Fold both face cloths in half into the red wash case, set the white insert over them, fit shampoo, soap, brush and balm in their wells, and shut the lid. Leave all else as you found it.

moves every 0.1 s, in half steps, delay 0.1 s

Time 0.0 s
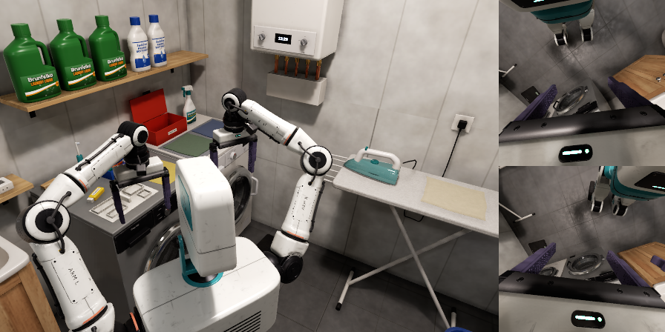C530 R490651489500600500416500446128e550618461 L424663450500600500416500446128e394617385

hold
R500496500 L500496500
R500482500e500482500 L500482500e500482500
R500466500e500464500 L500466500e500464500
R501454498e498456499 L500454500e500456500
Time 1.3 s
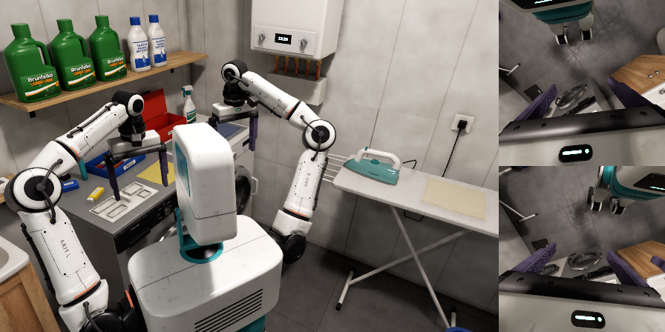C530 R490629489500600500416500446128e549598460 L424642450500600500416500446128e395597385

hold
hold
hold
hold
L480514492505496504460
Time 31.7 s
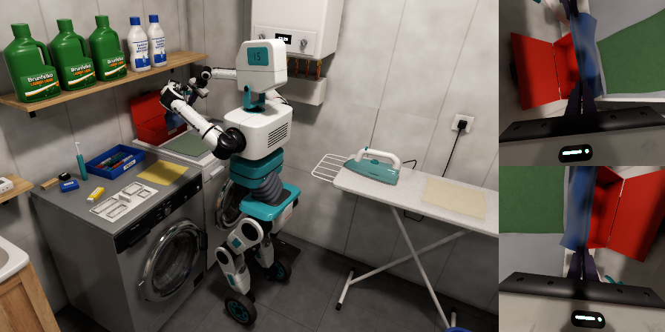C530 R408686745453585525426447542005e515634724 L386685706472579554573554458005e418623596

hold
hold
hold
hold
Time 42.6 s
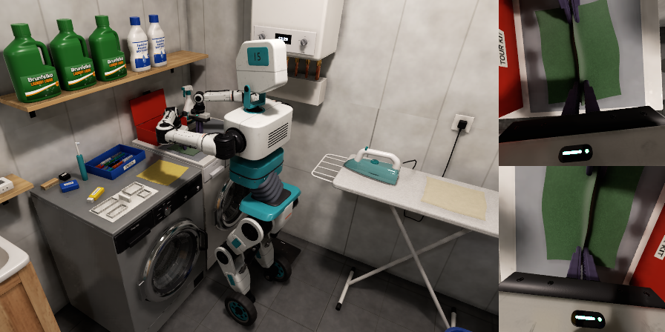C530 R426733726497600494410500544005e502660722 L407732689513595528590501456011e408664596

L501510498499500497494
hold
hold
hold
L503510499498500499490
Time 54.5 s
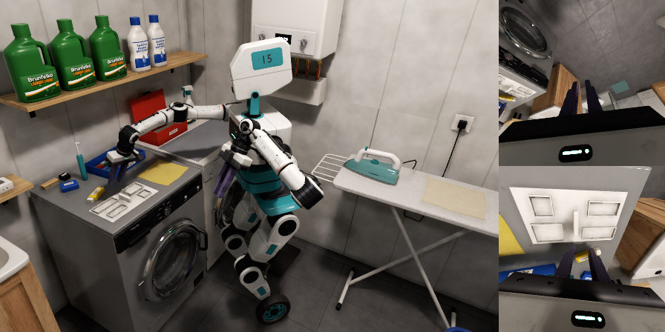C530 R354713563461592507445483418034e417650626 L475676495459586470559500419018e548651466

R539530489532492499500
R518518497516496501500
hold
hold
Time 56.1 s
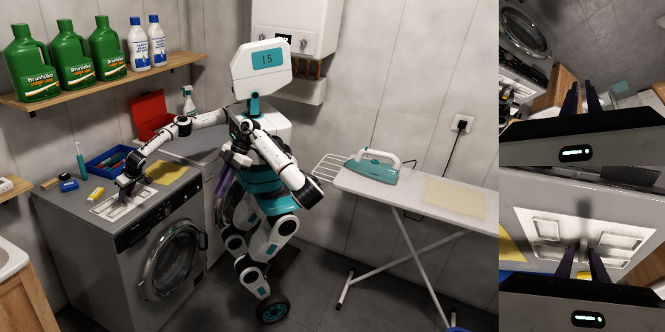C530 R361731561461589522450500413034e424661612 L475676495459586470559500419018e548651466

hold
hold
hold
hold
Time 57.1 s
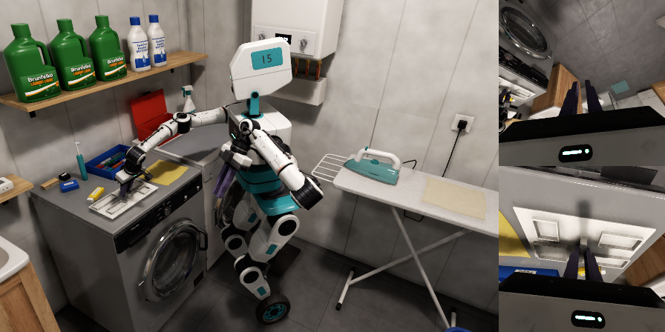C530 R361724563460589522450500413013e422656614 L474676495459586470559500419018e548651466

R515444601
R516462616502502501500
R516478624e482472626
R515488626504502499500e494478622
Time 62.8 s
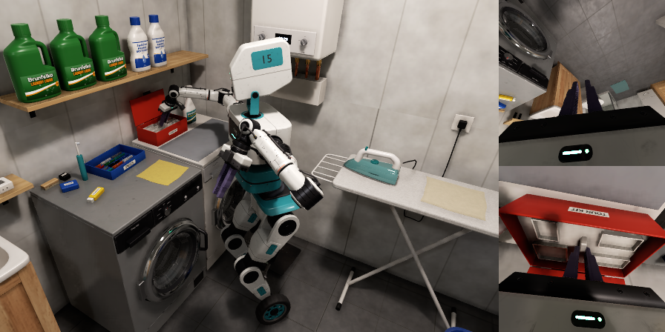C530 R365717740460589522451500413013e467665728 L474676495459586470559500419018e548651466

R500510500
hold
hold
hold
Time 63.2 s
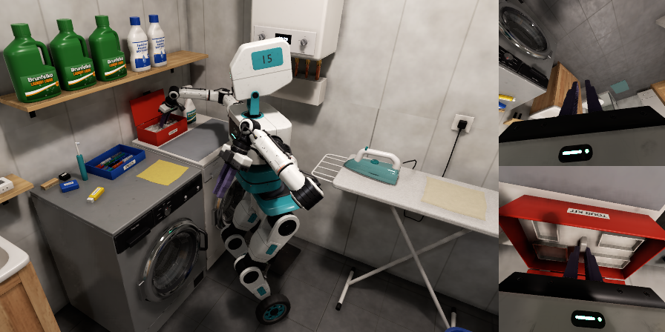C530 R365718740460589522451500413013e467665728 L475676495459586470559500419018e548651466

R500500500500500500500
hold
hold
hold
R500500500500500500516
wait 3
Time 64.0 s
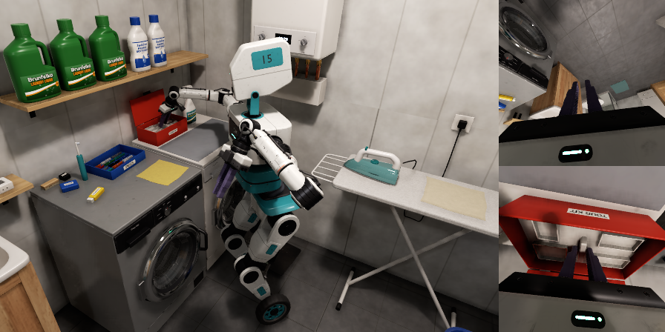C530 R365718740460589522451500413029e467665728 L475676495459586470559500419018e548651466

R500494500
R500472500501500498500
R501452503
R505446504500506500500
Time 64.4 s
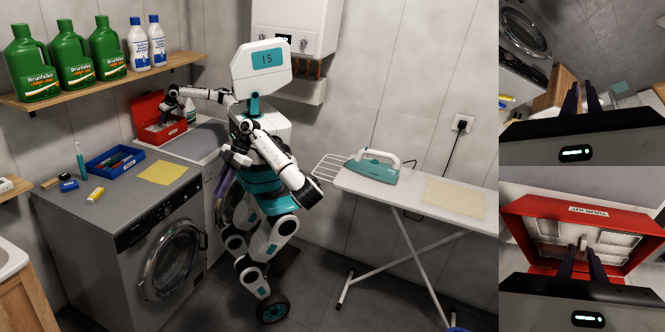C530 R365714740461589522451500413029e467664728 L474676495459586470559500419018e548651466

R512454508500516500500
R528472517499532497500
R543488524497548495533
R550500528497556495500
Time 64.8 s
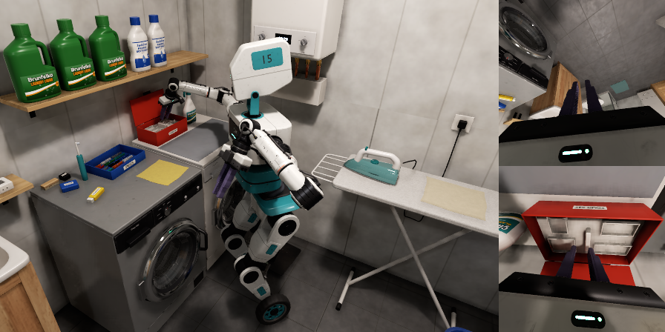C530 R370706743466590528437500423029e466663728 L474676495459586470559500419018e548651466

R550504528497558497500
R554506529497560497500
R554504529497560497500
R554504529494558498500
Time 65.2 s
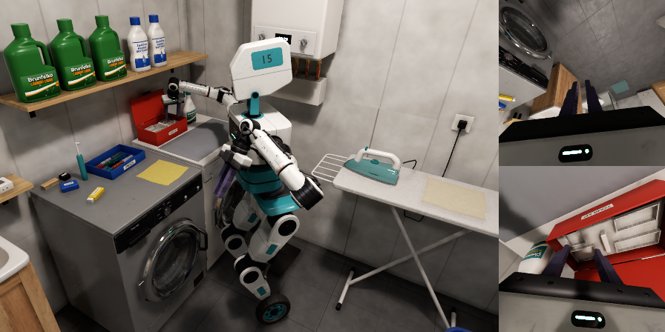C530 R382707749483591537409500458062e466663728 L475676495459586470559500419018e548651466

R552502529494558498500
R552502529496556499500
R545502524496550499500
R536502520496540499500e497504497
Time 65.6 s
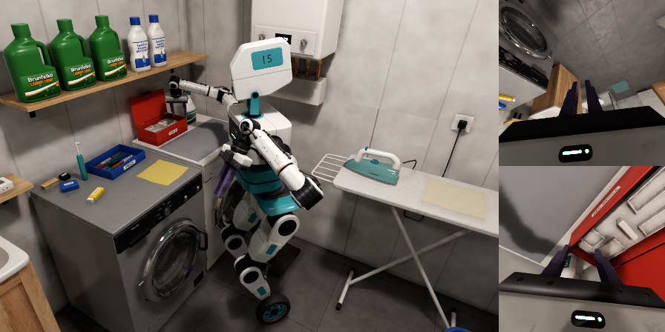C530 R393707755500593537400500500062e466663728 L474676495459586470559500419018e548651466

R522500511498526499500e497508497
R509500505e498504499
R504500501
hold
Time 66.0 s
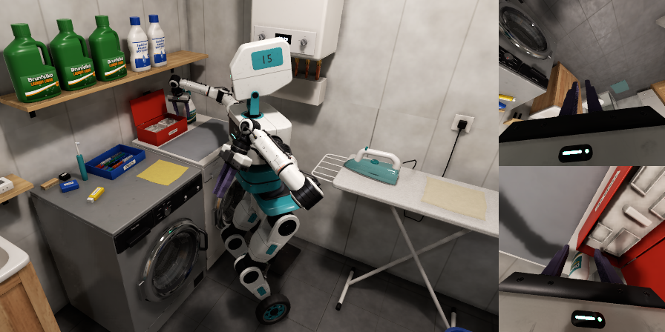C530 R397707757506594535401500516062e465664728 L474676495459586470559500419018e548651466

R500500500500500500500
B500500501
B500500505
B500500513
B500500522
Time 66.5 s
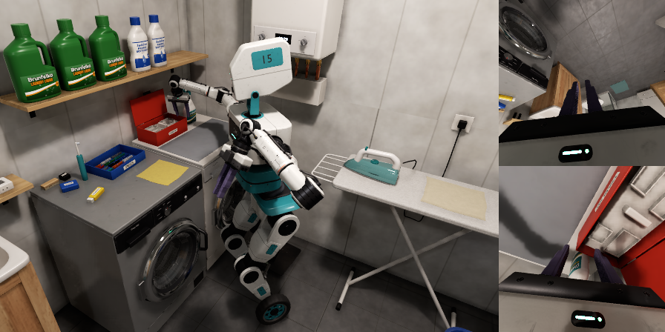C530 R396707757506594535401500515062e465664728 L475676494459586470559500419018e549651466

R498500499 B500500530
B500500537
L503500499 B500500544
R499498497 B500500551
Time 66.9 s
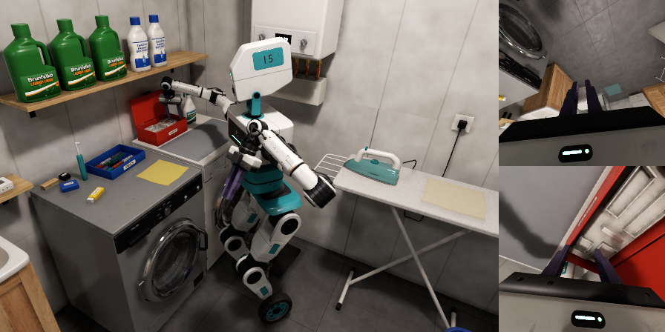C530 R383707745503594535400500507062e454663722 L485676491462586466566500425018e561651469

B500500558
B500500564
B500500568
B500500572
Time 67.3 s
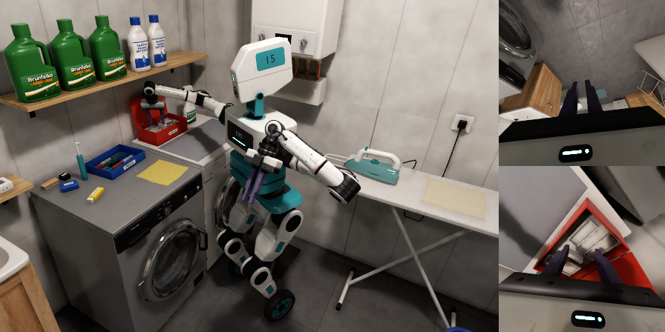C530 R360707718497593535401500489062e434663708 L505676486469586460578500438018e584651478

B500500576
R499500497 B500500579
B500500580
B500500581
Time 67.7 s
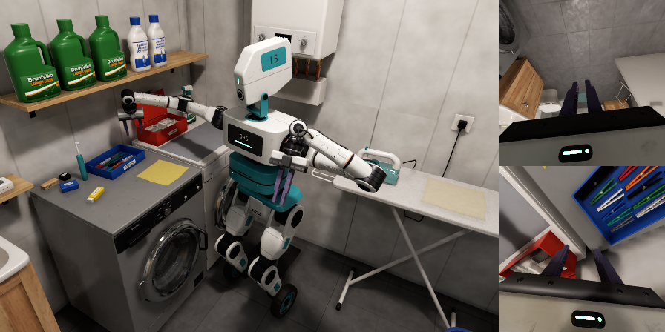C530 R338707678489593534406501467062e412663685 L532676485478586454590500457018e611651496

B500500581
B500500581
B500500579
B500500577
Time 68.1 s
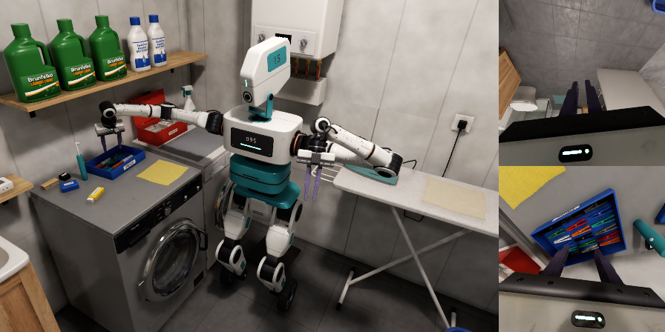C530 R325707630481593530417501444062e394663655 L561676491490586450598500481018e634651521

B500500574
B500500570
R499500502 B500500565
B500500559
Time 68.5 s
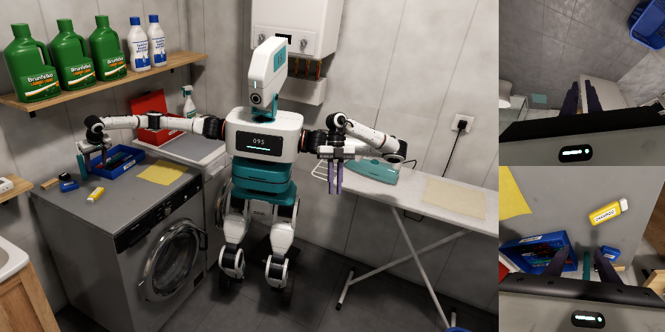C530 R323707584474593525432501427062e386663625 L585676503502586449600500504018e650651549

B500500553
B500500547
R499500502 B500500540
B500500533
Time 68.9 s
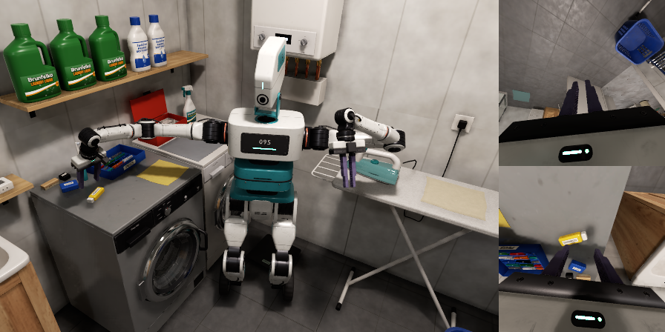C530 R329707551471593520445501417062e384663602 L601676515510586450598500520018e657651571

L498500499 B500500525
B500500517
R499500504 B500500508
hold
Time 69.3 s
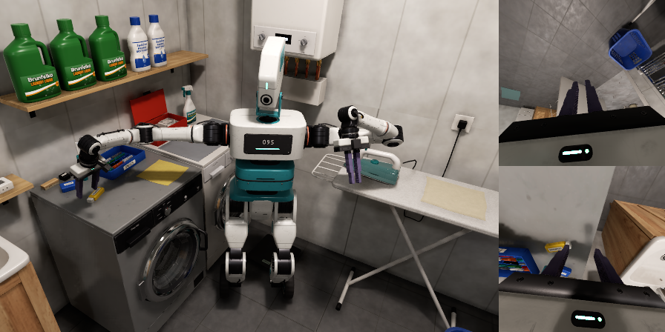C530 R334707536469593518452501412062e384663591 L607676522514586451596500528018e659651582

hold
hold
hold
R499502510500514500500
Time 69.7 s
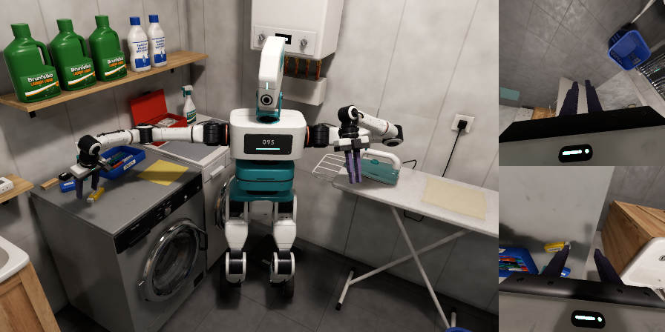C530 R334707536469593517452500412062e384663591 L608676522515586452596500529018e659651582

R495504524498530499500
R493508537497546497500
R491514550497556497500
R490516553497560497500
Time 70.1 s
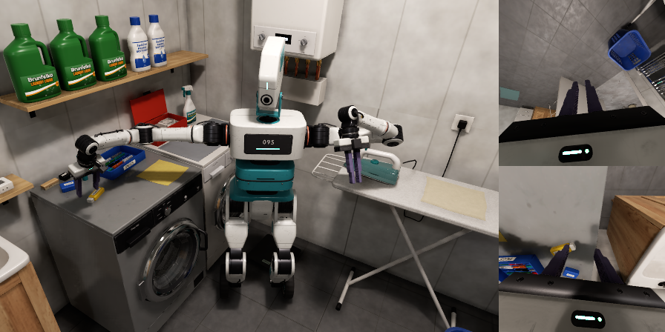C530 R333708541474594522435500424062e384663590 L608676522515586452596500529018e659651582

R489516555497562497500
R489516555496562499500
R489516555496562499500
R487516555494562498500
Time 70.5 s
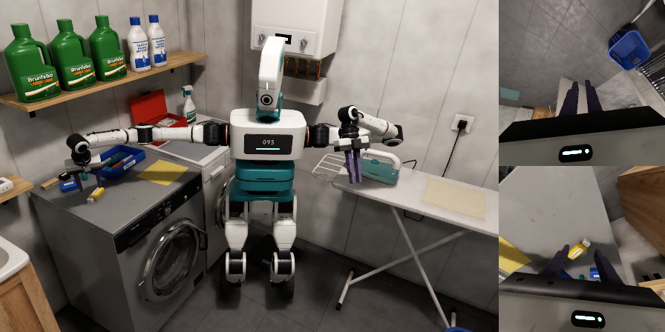C530 R331712553489595528408500462062e384663591 L608676522515586452596500529018e659651582

R485516554494560500500
R487520548496552501500
R489522541497542501500e502510507
R495516524499524502500e501512504
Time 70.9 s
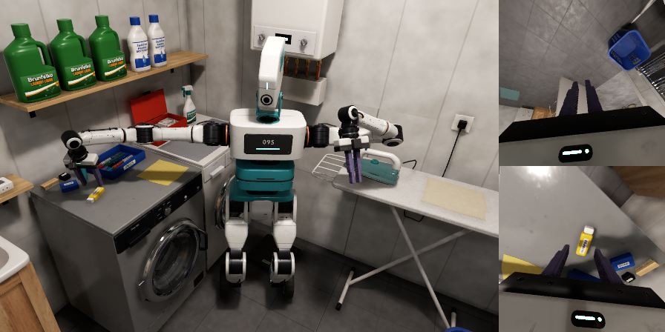C530 R328716565502597526400501506062e385664592 L608676522515586452596500529018e659651582

hold
hold
hold
R497516501
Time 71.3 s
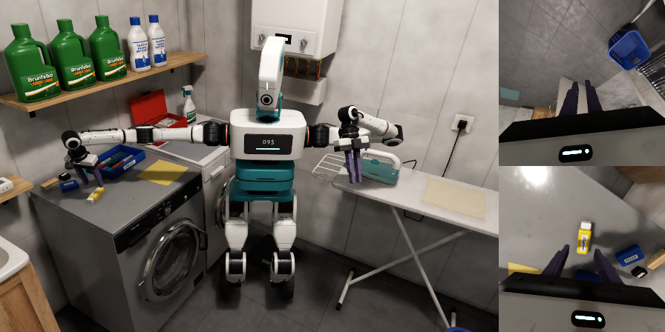C530 R327718568505597525401500517062e385665593 L608676522515586452596500529018e659651582

R497534501
R497542501500498500500
R498542499
R498538499500498500500
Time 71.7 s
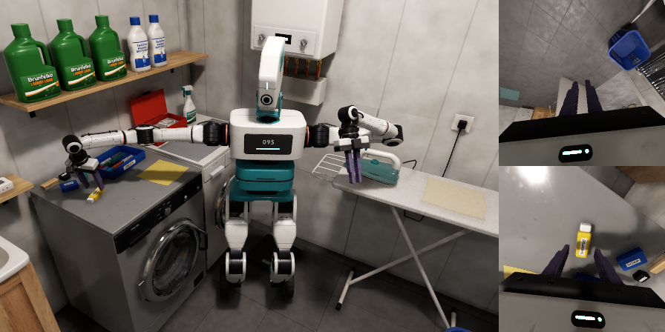C530 R327724568504597526401500516062e385666594 L608676522515586452596500529018e659651582

R497532501500498500500
R498518499
hold
hold
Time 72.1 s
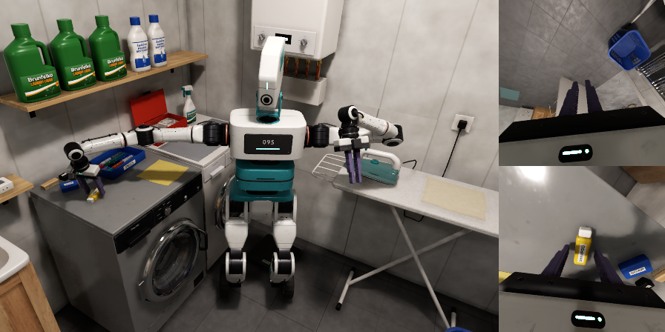C530 R326730568504596526401500515062e385666594 L608676522515586452596500529018e659651582

R500500500500500500460
R500500500500500500460
R500500500500500500460
hold
R500500500500500500460
R500500500500500500464
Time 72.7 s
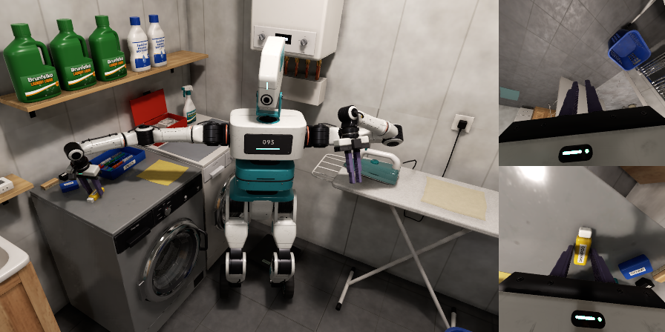C530 R326730568504596526401500515036e385666594 L608676522515586452596500529018e659651582

hold
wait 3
R500474494500496500500
R500448485504490501500
R504440466509474505500
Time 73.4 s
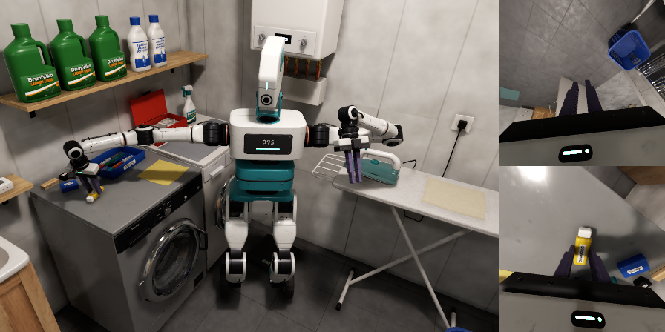C530 R326727567503596526401500513035e385666594 L607676522515586452596500529018e659651582

R506442445514456509500
R507444437516448509500
R508446440515446511500
R510446449513446512500
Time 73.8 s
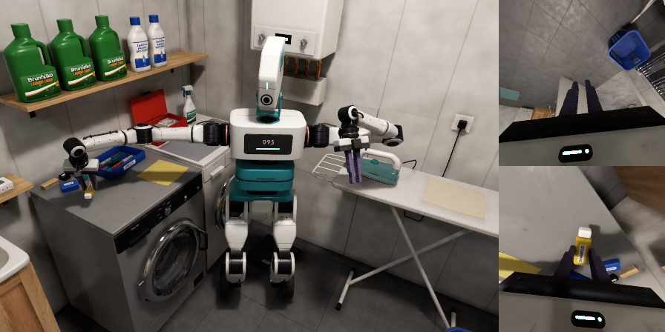C530 R328714555487593534402494480035e384663589 L608676522515586452596500529018e659651582

R512446455511450512500
R511456466508460509500
R507468477506472506500
R501484490503486503500
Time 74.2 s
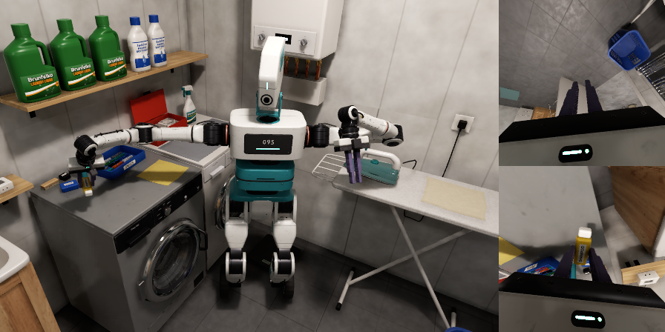C530 R330703546467588533416488447035e384662589 L608676522515586452596500529018e659651582

hold
R501500498
hold
R500500500
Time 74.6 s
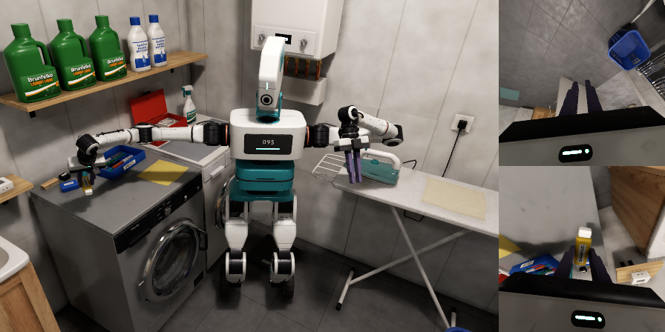C530 R330702545465588532418488444035e384662589 L608676522515586452596500529018e659651582

B502500495
B506500487
B511500478
R500500500 L499500497 B515500470
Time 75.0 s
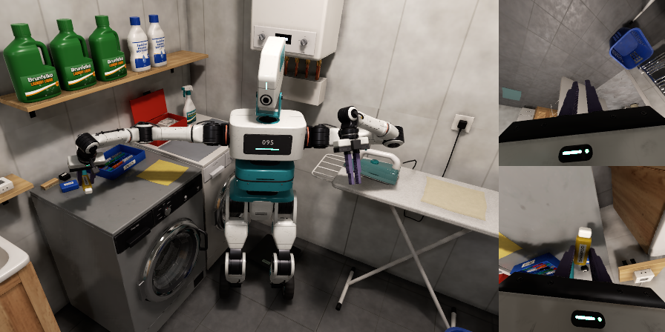C530 R329702549466588533417488446035e384662591 L606676518513586451597500526018e659651578

R499500502 B519499461
B522499453
B526499446
R500500500 B529498440
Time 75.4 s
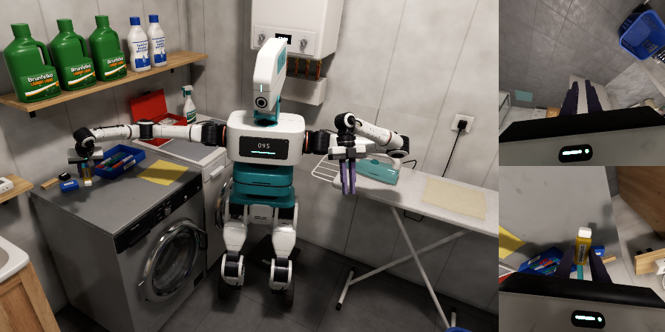C530 R323702566470588537411488457035e384662599 L594676499507586450599500514018e655651555

L499502497 B532498434
B534498429
R499500502 B535498425
B537497423
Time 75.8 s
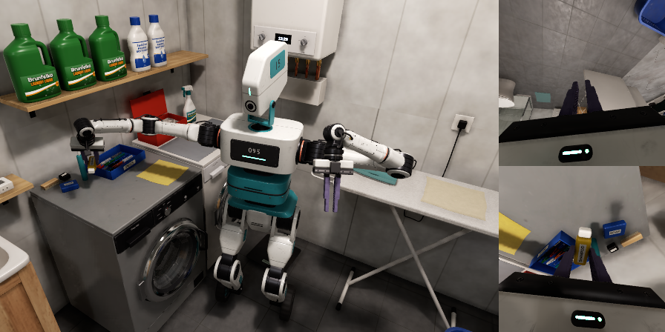C530 R319702593479588542404488476035e385662613 L569676472497586450600500493018e642651515

B538497421
B539497420
B538497420
B538497421
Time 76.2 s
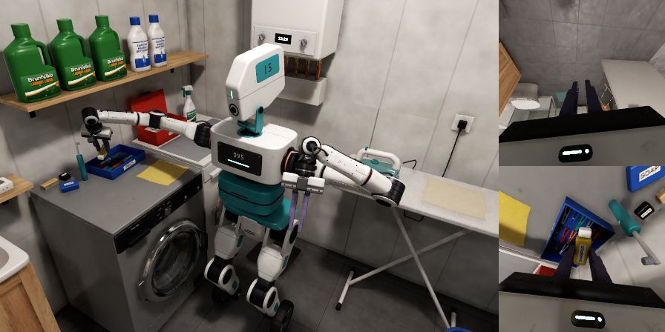C530 R321702626490588546401488500035e390662629 L535676447485586452595500469018e615651472

B537497423
B535498426
R500500500502500501500 B533498430
B531498435
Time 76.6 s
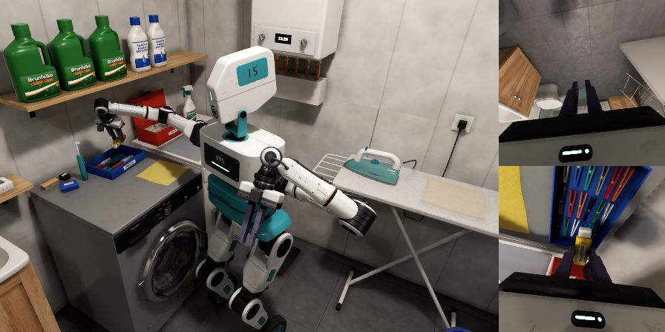C530 R330702656501588547404488523035e398662643 L497676433474586457585500448018e581651437

B528498441
B525499448
L502498501 B521499456
R501498498 B517499463
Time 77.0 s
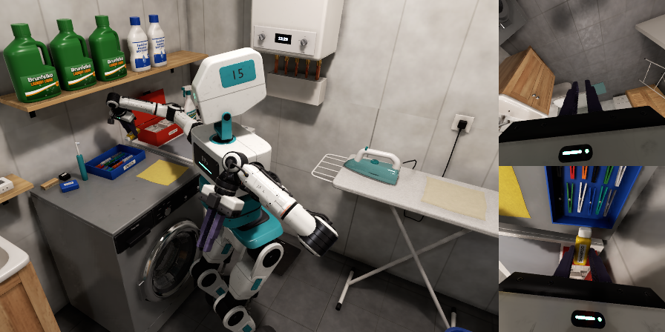C530 R342702677509588547409488540035e407662653 L467676428467586462575500434018e548651417

R499500497 B513500471
L502500501 B510500480
B506500490
R499498497 L503500499 B502500493
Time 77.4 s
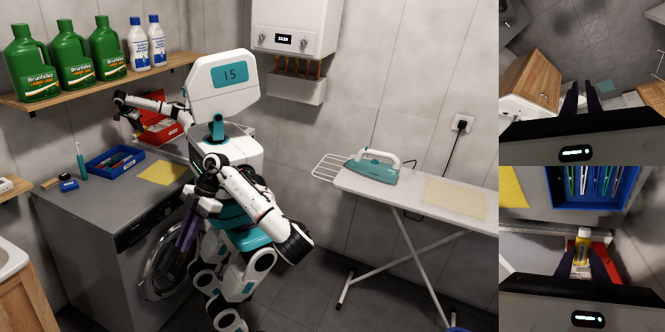C530 R348702685513588546413488547035e412662657 L454676427464586465569500428018e531651409

B499500483
R501498503 B499500467
L499500502 B500500458
R501502503 L497500501 B501500463
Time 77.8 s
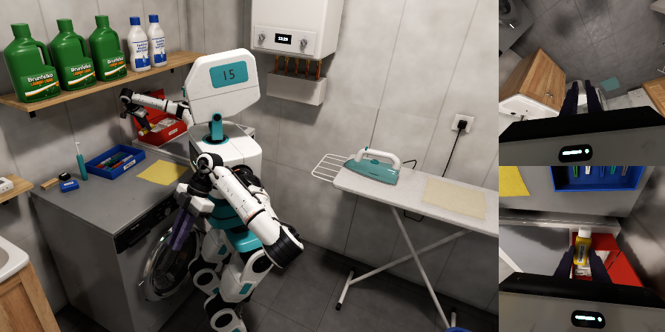C530 R359702694516588546416488553035e418662660 L446676430461586467564500423018e524651407

R501500498 B500500479
R499498497
R497498497 L503500499
hold
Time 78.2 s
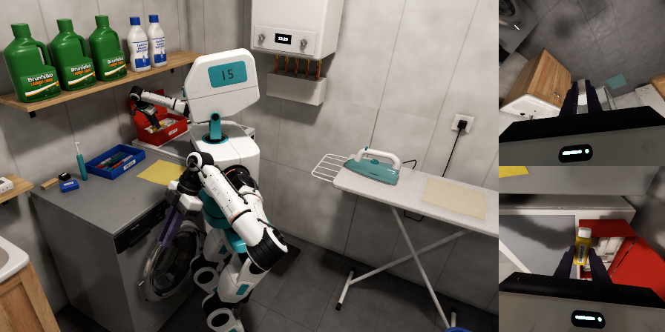C530 R367702701518588544419488557035e428662665 L440676432460586470560500420018e514651404

hold
hold
R482498524496496505500
R460498548494490513500
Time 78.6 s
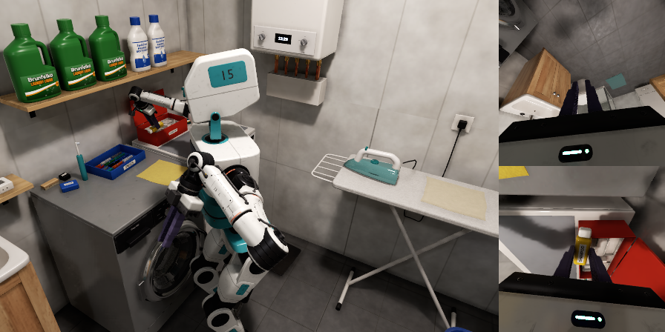C530 R366702701518588544419488557035e427662665 L440676432460586470560500420018e514651404

R443500568492486519500
R435500582491484522500
R443500583491486522500
R458502575493488521500
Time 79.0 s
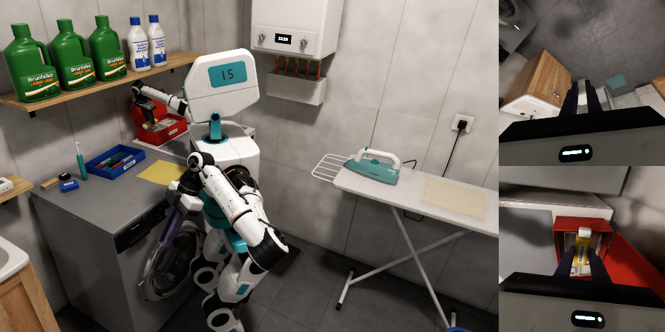C530 R354702717502593538416481551035e421659663 L440676432460586470560500420018e515651404

R475514555498492514500
R487528534500494508500
R495536515
R500538506
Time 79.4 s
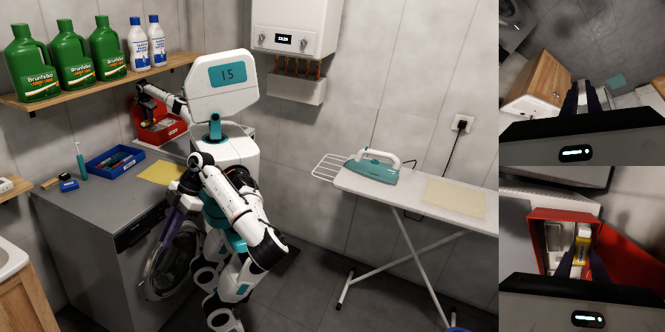C530 R349707727491593535415475546035e415656659 L440676432460586470560500420018e515651404

R500524500
hold
hold
hold
R500500500
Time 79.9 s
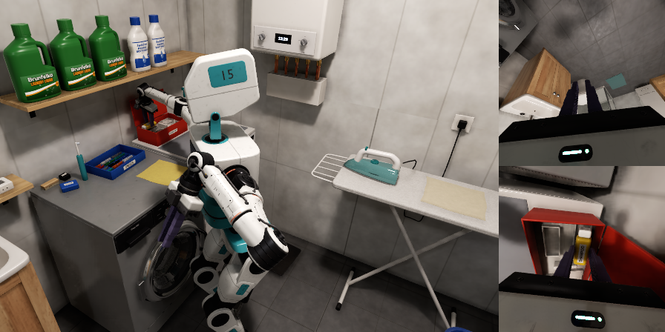C530 R349711727491593535415475546035e416657660 L440676432460586470560500420018e514651404

R499504502
R501508503
R501510503501502503500
R502512501
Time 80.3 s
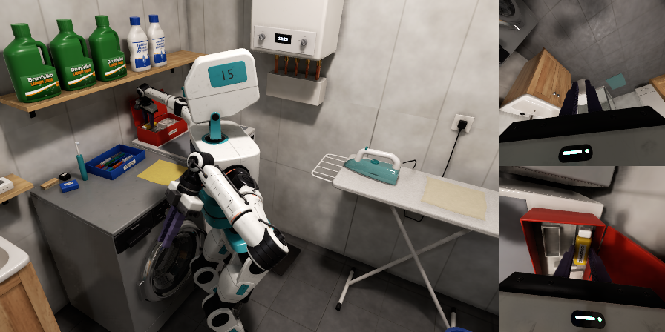C530 R350712728491593535415474546035e416657660 L440676432460586470560500420018e514651404

R500512500500500500500
R498510499
R500510500
R500508500
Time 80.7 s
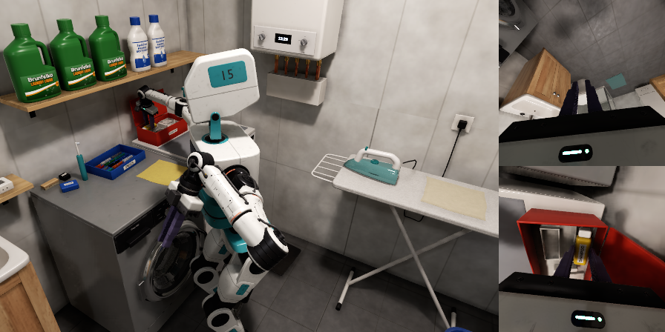C530 R350715728491593535416474547035e417658661 L440676432460586470560500420018e514651404

R500504500
hold
hold
R500500500500500500512
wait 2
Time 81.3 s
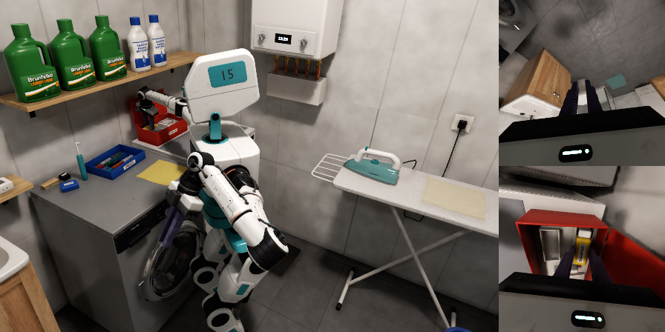C530 R350716728491593535416474547035e417658661 L440676432460586470560500420018e514651404

hold
R500498500
R500476500
R501450498
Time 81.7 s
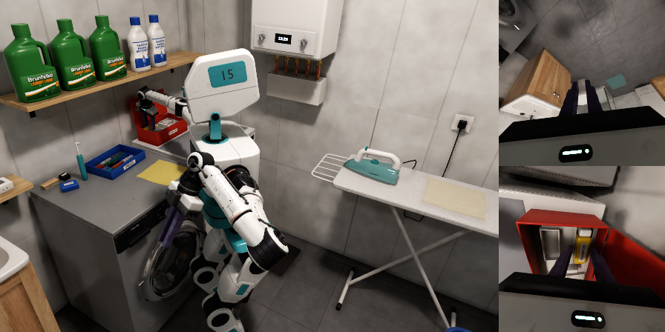C530 R350715728491593535416474547047e417658661 L440676432460586470560500420018e514651404

R498450480501496498500
R497464457501492496540
R493480427503484497540
R491490401504478495540
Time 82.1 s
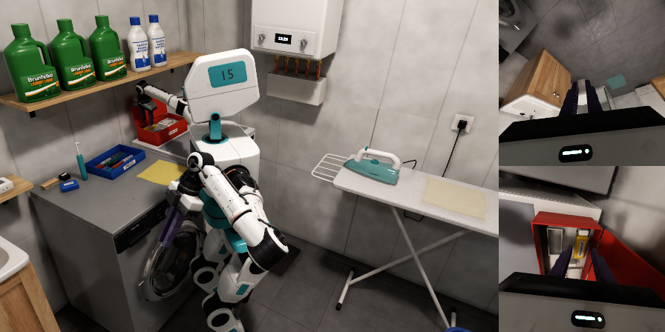C530 R349706721490593536413475542047e419658662 L440676432460586470560500420018e514651404

R492496384504476493540
R488502377504474493530
R489506373504474493500
R489506373504474493500
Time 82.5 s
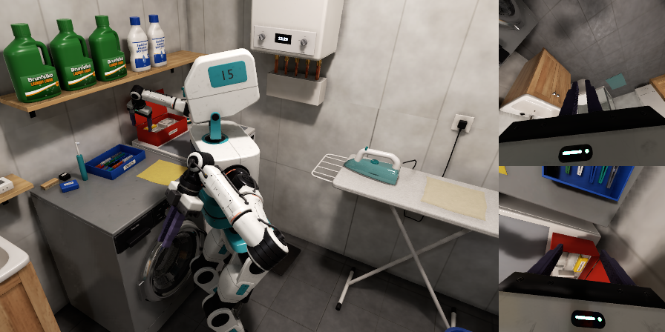C530 R347705696487591538406476524102e428661665 L440676432460586470560500420018e514651404

R487506372504474493500
R485508372504474495500
R484510371506472495500
R483510373506474494500
